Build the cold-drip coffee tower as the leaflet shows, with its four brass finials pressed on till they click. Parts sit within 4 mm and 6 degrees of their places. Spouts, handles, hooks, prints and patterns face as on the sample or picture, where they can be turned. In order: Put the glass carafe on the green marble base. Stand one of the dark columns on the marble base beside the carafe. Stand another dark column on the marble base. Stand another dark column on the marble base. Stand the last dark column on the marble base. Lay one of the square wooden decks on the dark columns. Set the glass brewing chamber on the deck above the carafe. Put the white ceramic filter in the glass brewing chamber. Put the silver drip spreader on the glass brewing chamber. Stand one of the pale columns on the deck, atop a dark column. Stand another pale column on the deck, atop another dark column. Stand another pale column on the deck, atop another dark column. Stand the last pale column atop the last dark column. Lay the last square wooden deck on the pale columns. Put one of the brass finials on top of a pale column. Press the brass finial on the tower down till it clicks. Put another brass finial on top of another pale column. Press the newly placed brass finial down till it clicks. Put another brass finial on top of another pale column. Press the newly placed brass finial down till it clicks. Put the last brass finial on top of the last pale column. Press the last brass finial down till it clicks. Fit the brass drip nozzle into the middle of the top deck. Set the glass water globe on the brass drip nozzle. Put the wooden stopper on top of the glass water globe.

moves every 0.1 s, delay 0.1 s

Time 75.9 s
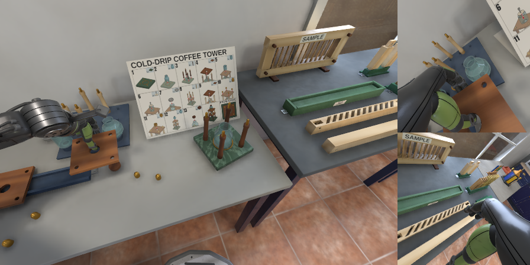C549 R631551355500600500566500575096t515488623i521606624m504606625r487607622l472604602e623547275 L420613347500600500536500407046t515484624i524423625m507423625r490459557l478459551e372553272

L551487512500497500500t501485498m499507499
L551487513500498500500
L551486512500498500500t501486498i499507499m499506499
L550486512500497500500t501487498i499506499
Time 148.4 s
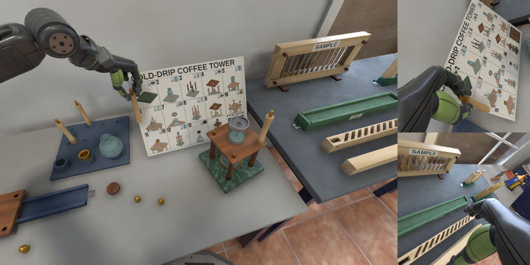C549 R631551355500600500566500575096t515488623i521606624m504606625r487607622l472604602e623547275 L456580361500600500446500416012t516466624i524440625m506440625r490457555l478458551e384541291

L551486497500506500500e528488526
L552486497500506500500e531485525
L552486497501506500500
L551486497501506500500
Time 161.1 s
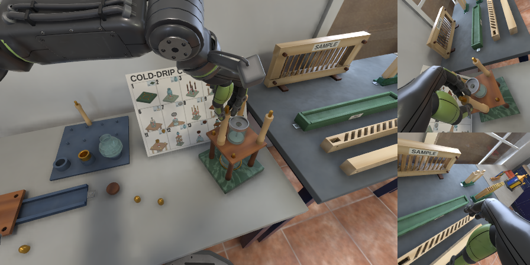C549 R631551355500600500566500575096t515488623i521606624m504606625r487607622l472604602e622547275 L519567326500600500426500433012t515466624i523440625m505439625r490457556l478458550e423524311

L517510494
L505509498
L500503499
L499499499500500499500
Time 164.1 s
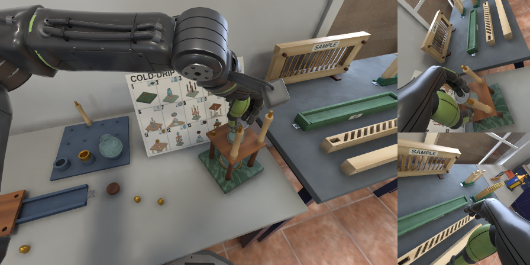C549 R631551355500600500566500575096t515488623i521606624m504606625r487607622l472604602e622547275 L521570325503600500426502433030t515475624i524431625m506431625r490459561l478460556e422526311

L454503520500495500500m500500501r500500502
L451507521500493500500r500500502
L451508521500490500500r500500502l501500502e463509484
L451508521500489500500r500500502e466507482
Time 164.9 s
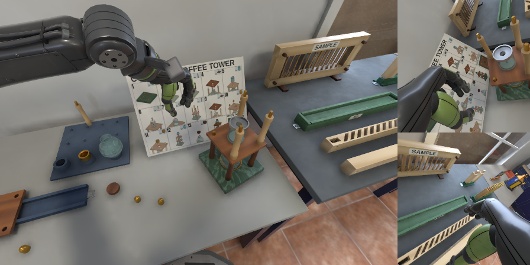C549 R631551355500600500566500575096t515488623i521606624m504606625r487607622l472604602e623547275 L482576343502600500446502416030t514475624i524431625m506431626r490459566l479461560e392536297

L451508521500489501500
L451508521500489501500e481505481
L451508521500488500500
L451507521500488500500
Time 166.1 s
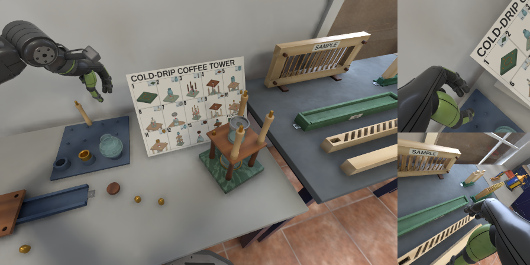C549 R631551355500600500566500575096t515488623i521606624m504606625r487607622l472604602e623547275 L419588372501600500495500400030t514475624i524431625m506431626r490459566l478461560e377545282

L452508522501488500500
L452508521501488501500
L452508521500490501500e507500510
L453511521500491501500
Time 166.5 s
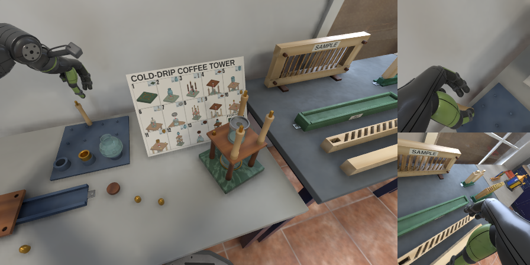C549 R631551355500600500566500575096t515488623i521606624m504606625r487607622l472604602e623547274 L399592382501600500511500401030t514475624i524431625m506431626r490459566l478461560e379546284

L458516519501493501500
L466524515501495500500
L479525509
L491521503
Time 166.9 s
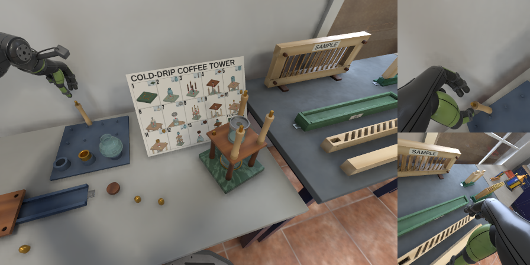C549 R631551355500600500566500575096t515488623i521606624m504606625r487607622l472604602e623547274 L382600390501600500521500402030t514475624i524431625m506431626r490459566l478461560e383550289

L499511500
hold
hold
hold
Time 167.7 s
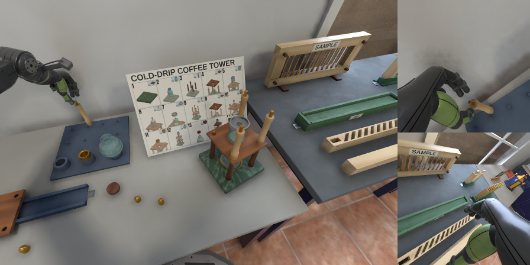C549 R631551355500600500566500575096t515488623i521606624m504606625r487607622l472604602e623547274 L381608390500600500520500402030t514475624i524431625m506431626r490459566l478461560e383553289

L500516499
L500511499
L500505499
L500501499
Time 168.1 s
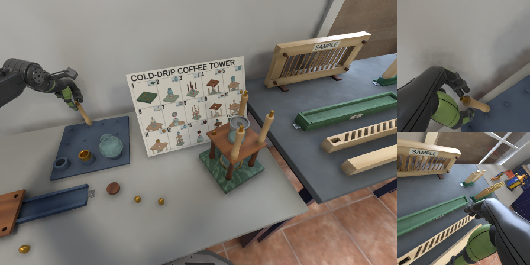C549 R631551355500600500566500575096t515488623i521606624m504606625r487607622l472604602e623547274 L381615390500600500520500402030t514475624i524431625m506431626r490459566l478461560e383555290

hold
hold
Lt501494500i500505500m500506500
Lt501490500i500510500
Lt500495500i500505500m500506499
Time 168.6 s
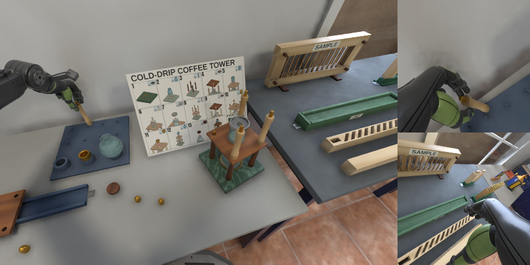C549 R631551355500600500566500575096t515488623i521606624m504606625r487607622l472604602e623547274 L381615390500600500520500402020t515470624i524436625m506435626r490459566l478461560e383556290

Lt500496500i500505500m500506500
Lt500498499i500502499m500502499
Lt501489497i499505498m500504498r500500498l501499498
Lt502482493i499507497m500507496r500500497
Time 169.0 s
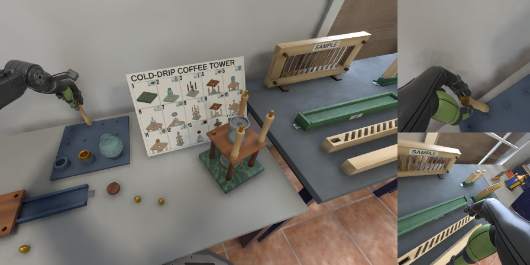C549 R631551355500600500566500575096t515488623i521606624m504606625r487607622l472604602e623547274 L381615390500600500520500402015t515468624i524439625m506438625r490459565l479461559e383556290

Lt501484495m500507497r500500497l501500497
L500497499t501489497i499506499m500505498r500500497l501500497
L500491499r500500497
L501482499r500500497l500500498
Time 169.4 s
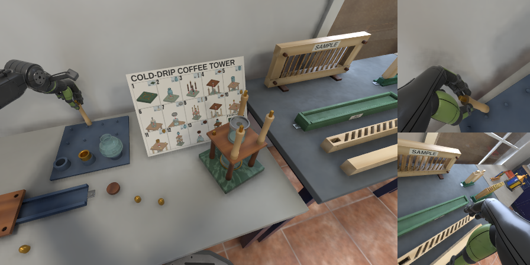C549 R631551355500600500566500575096t515488623i521606624m504606625r487607622l472604602e623547274 L381614390500600500520500402013t516467624i524439625m506438625r490459561l479461556e383555290

L507473495r500500497l500500498e496486497
L514467490500501500500
L527469483500504500500i499506498r500499497l500499498
L537476476499507500500l500499498
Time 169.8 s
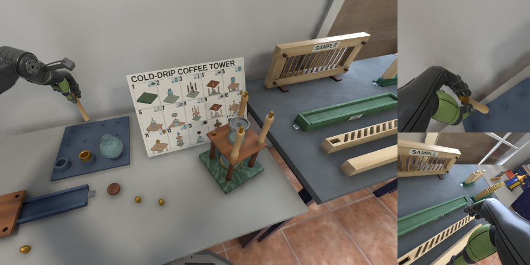C549 R631551355500600500566500575096t515488623i521606624m504606625r487607622l472604602e623547274 L387603386500600501518501402013t515467624i524439625m506438625r490459558l479460553e380550286

L543480473500509500500t501486495i498507497m500506497
L545483472500510500500t501484495i498508497m500507497r499499499l500499499
L546485472499511500500t502483494i498509497m500508497
L546486472499512500500r500499499l500499499e496493492
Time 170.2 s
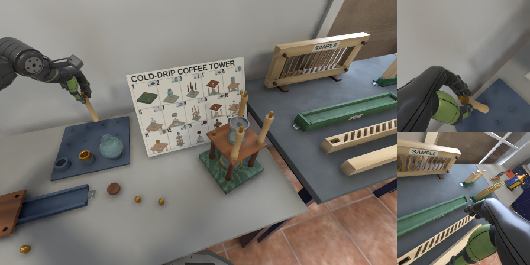C549 R631551355500600500566500575096t515488623i521606624m504606625r487607622l472604602e623547274 L404596376500600501506501400013t515467624i524439625m506438625r490458557l478459552e376548281

L546486473500512499500r500499499e498491495
L546486474499511499500e500493499
L547485475499511499500
L548485477500512500500
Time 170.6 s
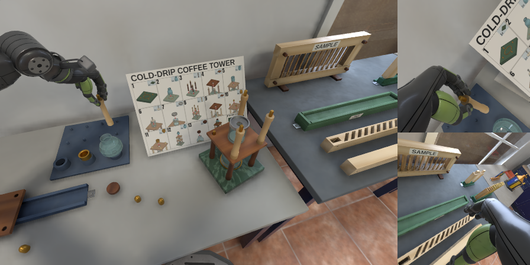C549 R631551355500600500566500575096t515488623i521606624m504606625r487607622l472604602e623547275 L426589364500600500487500401013t515466624i524439625m506438625r490457556l478458551e375545279

L548486479500511500500
L548485481500511500500
L549485482499511499500t501486495i499508497m500507497r500499500
L550484484499511499500t501489497i499506498m500505498e516488520
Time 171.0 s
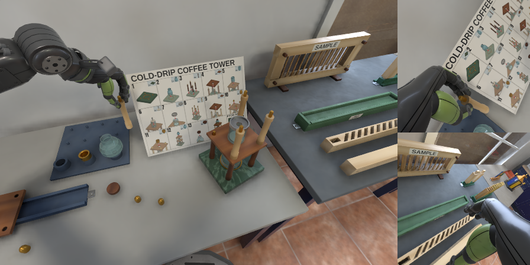C549 R631551355500600500566500575096t515488623i521606624m504606625r487607622l472604602e623547275 L447583356500600500471500404013t515466624i524439625m506438625r490457556l478458551e379542284

L550485486500511500500e519487522
L550485487500512500500e522487523
L550485489500511500500
L551485491500511500500
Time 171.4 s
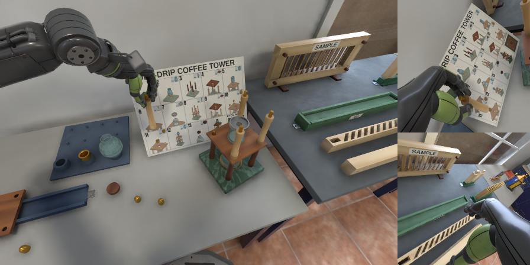C549 R631551355500600500566500575096t515488623i521606624m504606625r487607622l472604602e623547275 L469577351500600500455500411013t515467624i524439625m506438625r490457556l478458551e389536294

L551485493500511499500
L551485493500511499500e534488523
L551485493500510499500e537486521
L550486493500510500500
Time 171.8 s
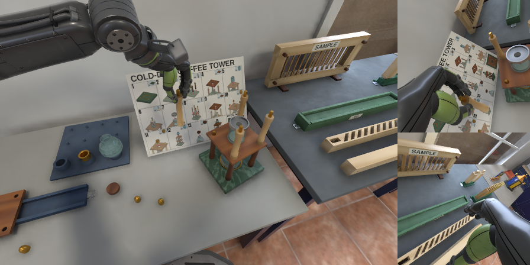C549 R631551355500600500566500575096t515488623i521606624m504606625r487607622l472604602e623547274 L491571348500600500442500419013t515467624i524439625m506438625r490457556l478458551e403531304

L548488493500507500500
L544490494501505499500
L531500496
L516508497
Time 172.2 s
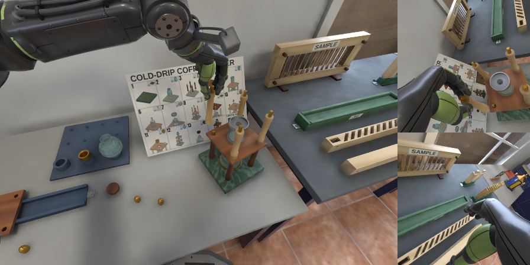C549 R631551355500600500566500575096t515488623i521606624m504606625r487607622l472604602e622547275 L510568346500600500435500424013t515467624i524439625m506438625r490457556l478458551e418528311

L504508498
hold
hold
hold
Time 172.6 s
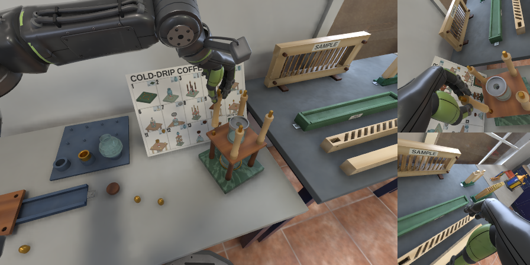C549 R631551355500600500566500575096t515488623i521606624m504606625r487607622l472604602e623547275 L511570345501600500435501424013t515467624i524439625m506438625r490457556l478458551e419529311

L500499499
hold
L498502499
L497507498500500499500
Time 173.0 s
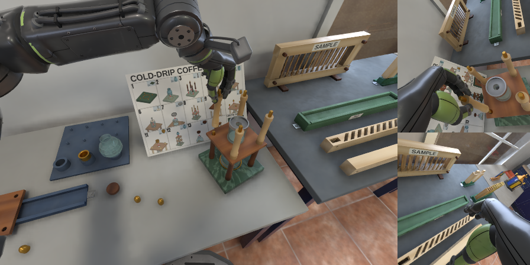C549 R631551355500600500566500575096t515488623i521606624m504606625r487607622l472604602e622547275 L511571345501600500435501424013t515467624i524439625m506438625r490457556l478458551e419530311

L497511497
L497511498499500499500e498503500
L498510498
L499509499
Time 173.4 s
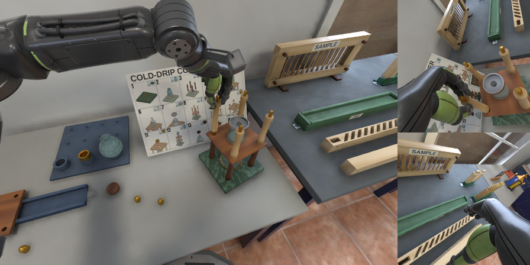C549 R631551355500600500566500575096t515488623i521606624m504606625r487607622l472604602e623547275 L511576345502600499435501424013t515467624i524439625m506438625r490457556l478458551e417531311

L499508499
L499507499
L499507499
L499508499
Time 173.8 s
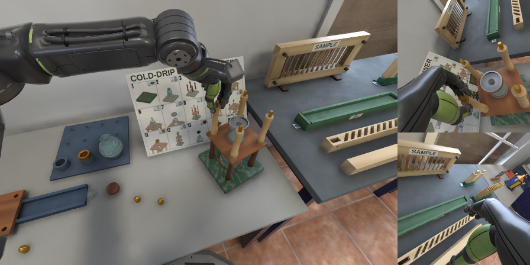C549 R631551355500600500566500575096t515488623i521606624m504606625r487607622l472604602e622547275 L511579345502600499435501424013t515467624i524439625m506438625r490457556l478458551e417533312

L499507499
hold
Lt502486495i499506498m499506498
Lt503484494i499507497m499507497
Lt503482494i499508497
L499501499t501491498i499504499m500504499
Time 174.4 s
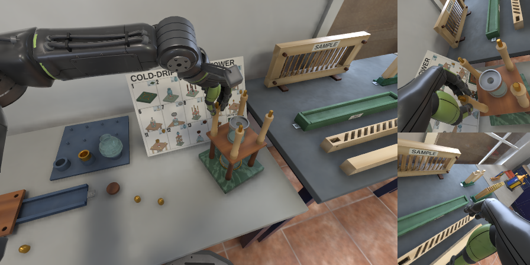C549 R631551355500600500566500575096t515488623i521606624m504606625r487607622l472604602e622547275 L511581345502600499435501424013t516466624i524439625m506438625r490457556l478458551e417534312

L499499499t500501500i499500500m501500500
L499498499t500503500i499498500m501498500
L499497499t500504500i500496500m500496500
L498493498t500505500i500494500m500494500r500501502l500501501
L498488498t499505500r500500504l501503503
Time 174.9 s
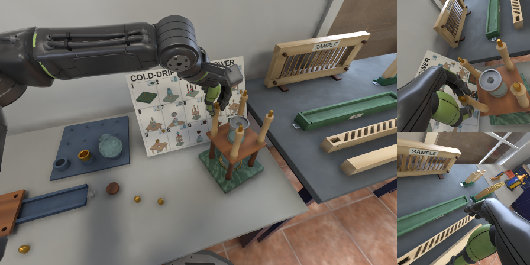C549 R631551355500600500566500575096t515488623i521606624m504606625r487607622l472604602e622547275 L511580345502600499435500424020t516470624i524436625m506435625r490457556l478458551e417534312

L499483499m500498500r500501504l501502505
L499480499r500503504
L499477499r500503504l500500502
L499475499r500501504l500500502
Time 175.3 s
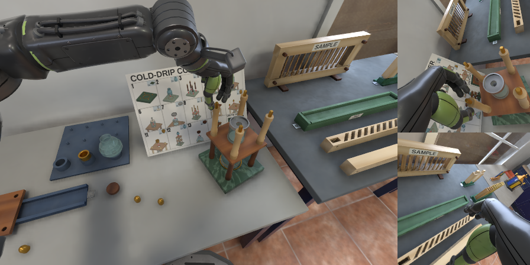C549 R631551355500600500566500575096t515488623i521606624m504606625r487607622l472604602e622547275 L511572345502600499435501424028t515474624i524432625m506432625r490460562l479461556e418530311

L499475499r500499503
L499479499r500500502l500500502
L499486499r500500502l500500502
L499493499
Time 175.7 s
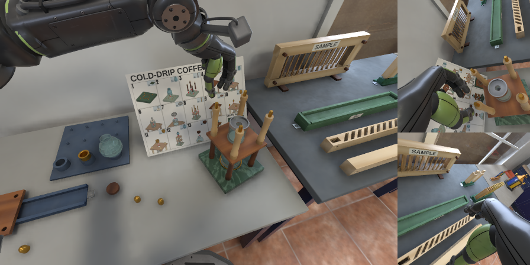C549 R631551355500600500566500575096t515488623i521606624m504606625r487607622l472604602e622547275 L511563345502600499435501424028t515474624i524432625m506432625r490460565l478461558e418527310

Ll501500501e500496499
hold
hold
hold
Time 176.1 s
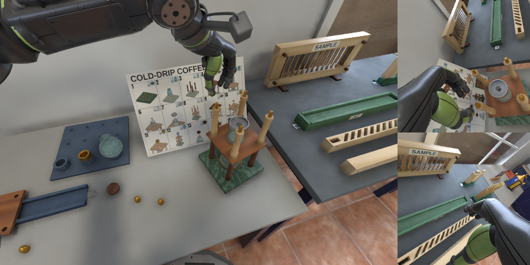C549 R631551355500600500566500575096t515488623i521606624m504606625r487607622l472604602e623547274 L511563345502600499435501424028t515474624i524432625m506432625r490460566l479461559e418526310

hold
hold
L498500499
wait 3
B496499500
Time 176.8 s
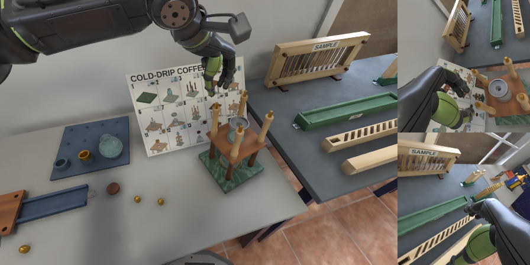C549 R631551355500600500566500575096t515488623i521606624m504606625r487607622l472604602e623547274 L510564345502600499435501424028t515474624i524432625m506432625r490460566l479461559e418526310

B485495500
B470491500
B456487501
B449485500
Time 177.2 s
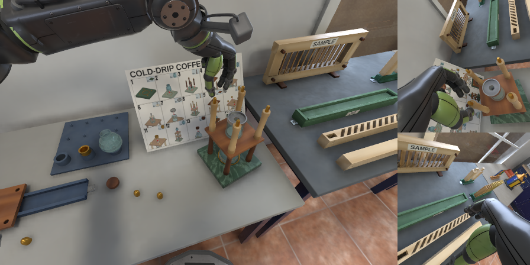C549 R631551354500600500566500575096t515488623i521606624m504606625r487607622l472604602e623547271 L511564343502600499435500424028t515474624i524432625m506432625r490460566l479461559e419526307

L500497496501500500500 B449484500
B455486500
B467490501
B483495501
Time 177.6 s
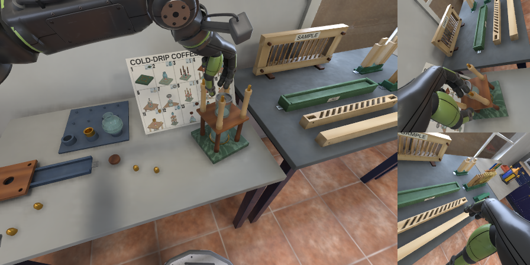C548 R631551356500600501566500575096t515488623i521606624m504606625r487607622l472604602e622547277 L510563346501600500435501424028t515474624i524432625m506432625r490460566l479461559e417526312

hold
hold
hold
hold
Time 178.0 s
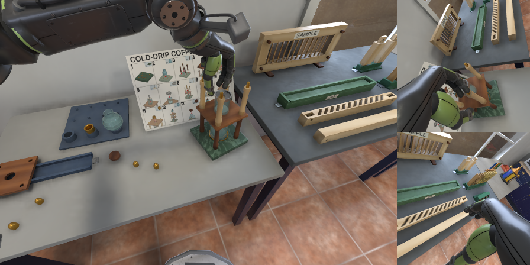C549 R631551355500600500566500575096t515488623i521606624m504606625r487607622l472604602e623547274 L510564345502600499435501424028t515474624i524432625m506432625r490460566l479461559e418526309

hold
L499497495
hold
hold
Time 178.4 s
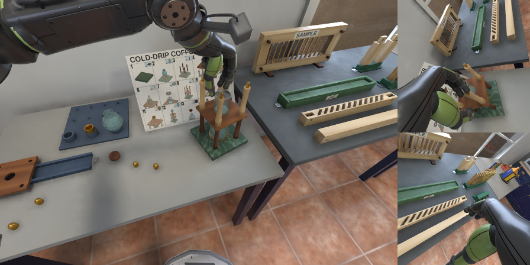C549 R631551355500600500566500575096t515488623i521606624m504606625r487607622l472604602e622547275 L510563345502600500435501424028t515474624i524432625m506432625r490460566l479461559e418526310

hold
L498498499t500502500i500498500m500498500
L494493498t500514500i500486500m500486500
L487490497t500516500i500484500m500484500
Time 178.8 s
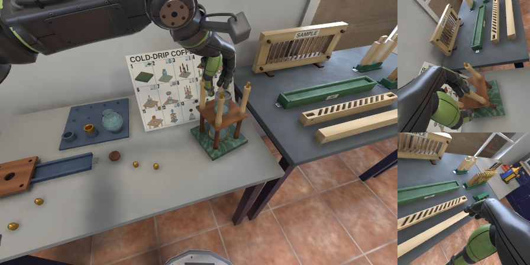C549 R631551355500600500566500575096t515488623i521606624m504606625r487607622l472604602e622547274 L509563345502600499435501424036t515478624i524427625m506427625r490460566l479461559e417526309

L472497497500499500500
L458508497500497500500
L450515497500495500500
L449517496500494500500e459512479
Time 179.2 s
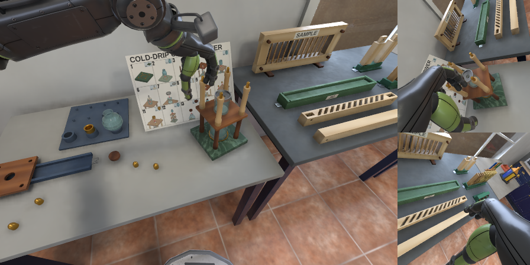C549 R631551355500600500566500575096t515488623i521606624m504606625r487607622l472604602e623547275 L494565344502600500438501421060t515491624i524416625m506416625r490460566l479461559e404530304

L449518496500493500500e461512476
L449518496500491500500e463514474
L449518496499490501500e464515472
L449518496499490501500e467514470
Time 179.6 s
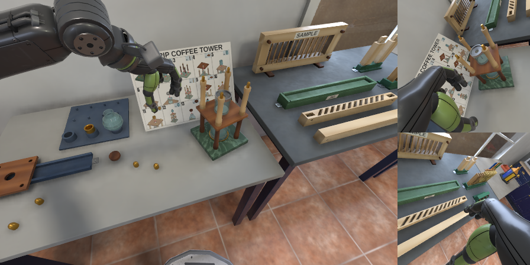C549 R631551355500600500566500575096t515488623i521606624m504606625r487607622l472604602e623547275 L472573343502600500449501414060t515491624i524416625m506416625r490460566l479461559e387535293

L448518496500491501500
L448518496500491500500
L449517497500490500500
L449518496500490500500
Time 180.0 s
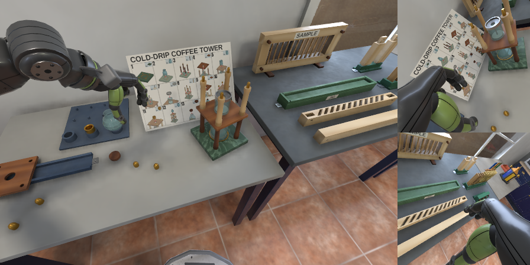C549 R631551355500600500566500575096t515488623i521606624m504606625r487607622l472604602e623547275 L451581342502600500462501408060t515491624i524416625m506416625r490460566l479461559e375542278

L449518496500491501500
L449518496500491501500
L449518497500490500500
L449518497500490500500
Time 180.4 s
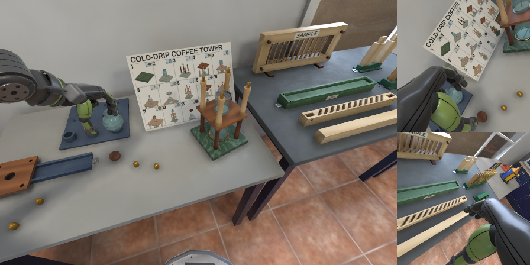C549 R631551355500600500566500575096t515488623i521606624m504606625r487607622l472604602e623547275 L429589341502600500475501403060t515491624i524416625m506416625r490460566l479461559e368548262

L449518497499490501500
L449518497500491501500
L449517497500491500500
L449517496500490500500
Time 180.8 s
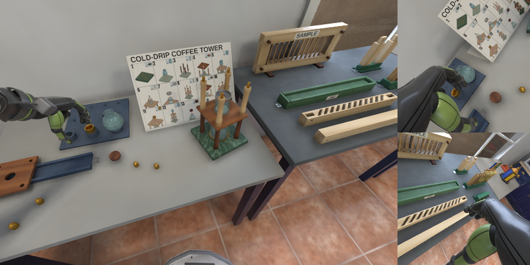C549 R631551355500600500566500575096t515488623i521606624m504606625r487607622l472604602e623547275 L407597340501600500489500401060t515491624i524416625m506416625r490460566l479461559e365551249

L449518496500490500500
L449518496500490501500
L450518496500490501500
L450518497500490500500
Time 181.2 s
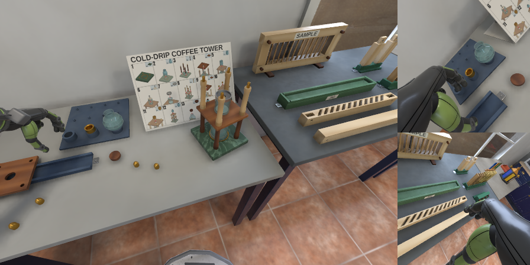C549 R631551355500600500566500575096t515488623i521606624m504606625r487607622l472604602e623547275 L385606338501600500504500400060t515491624i524416625m506416625r490460566l479461559e365551240

L449517497500491500500e500503491
L449517497501491501500e500504494
L450518496501490501500
L450517497500490501500
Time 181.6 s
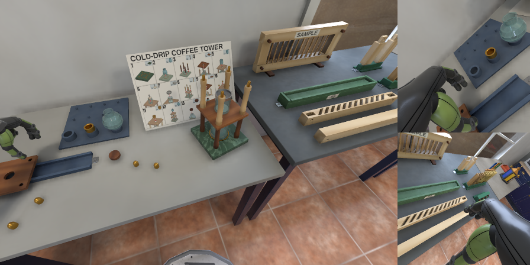C549 R631550355500600500566500575096t515488623i521606624m504606625r487607622l472604602e623546275 L363613337501600500518500402060t515491624i524416625m506416625r490460566l479461559e365551238

L450518497500492500500
L452520497500493500500
L457526497500495501500
L466529498501497501500
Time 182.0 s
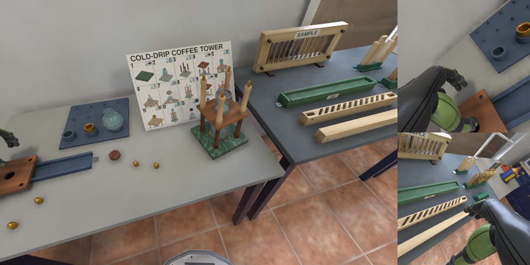C549 R631550355500600500566500575096t515488623i521606624m504606625r487607622l472604602e623546275 L343622336501600500528499404060t515491624i524416625m506416625r490460566l479461559e365552242

L480527498501498501500
L491521499
L498511499e501499508
hold
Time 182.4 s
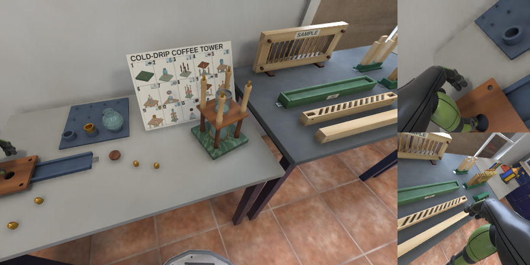C549 R631550355500600500566500575096t515488623i521606624m504606625r487607622l472604602e623547275 L337632336500600500529500404060t515491624i524416625m506416625r490460566l479461559e365554246

L501499499
hold
L501499500
L501504500
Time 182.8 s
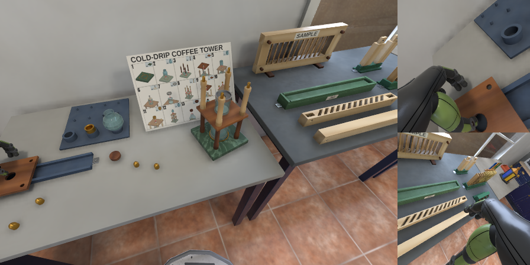C549 R631551355500600500566500575096t515488623i521606624m504606625r487607622l472604602e623547275 L337633336500600500529500404060t515491624i524416625m506416625r490460566l479461559e365554247

L503510501500501500500
L503512500
L501511500
L500506499
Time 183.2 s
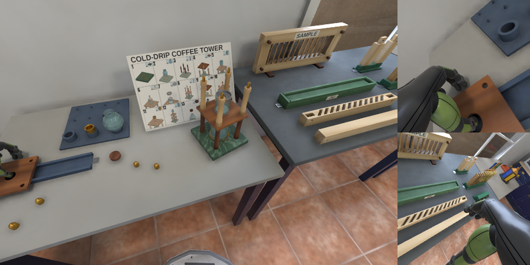C549 R631551355500600500566500575096t515488623i521606624m504606625r487607622l472604602e623547275 L338638336500600500528500404060t515491624i524416625m506416625r490460566l479461559e365555249

hold
hold
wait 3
L501498500
L502498500
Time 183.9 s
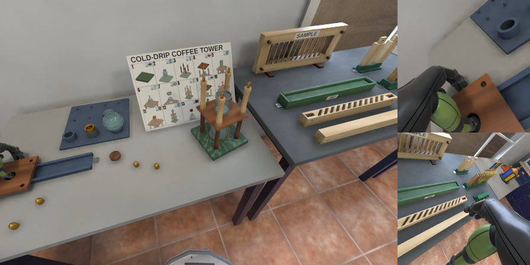C549 R631551355500600500566500575096t515488623i521606624m504606625r487607622l472604602e623547275 L338639336500600500528500404060t515491624i524416625m506416625r490460566l479461559e365555249

hold
hold
hold
L499499499t500493500i500506500m500505500
L498499499
